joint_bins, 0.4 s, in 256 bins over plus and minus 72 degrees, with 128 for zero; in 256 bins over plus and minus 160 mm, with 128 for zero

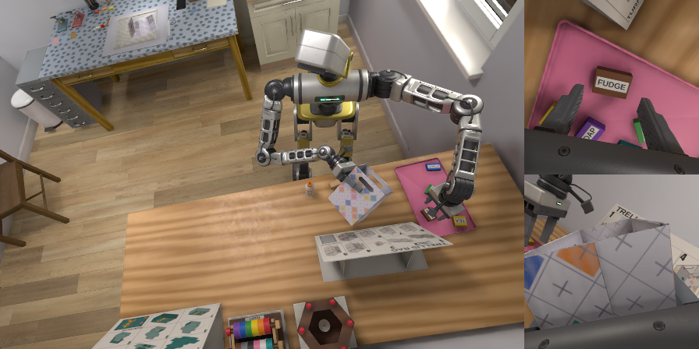R joints 44 15 -68 116 -20 -45 19, 461 123 157, 75 66 6, 46 -58 67, 80. L joints 109 53 -115 73 -76 84 -45, 515 386 67, 0 0 -100, -88 -47 0, 63. Torso joints 335. Base. Camera 894 -71 1178, -42 -17 -89, -7 98 -16

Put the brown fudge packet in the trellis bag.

128 128 128 128 128 128 128 181 125 127 122 128 129 120 129 140 127 128 128 128
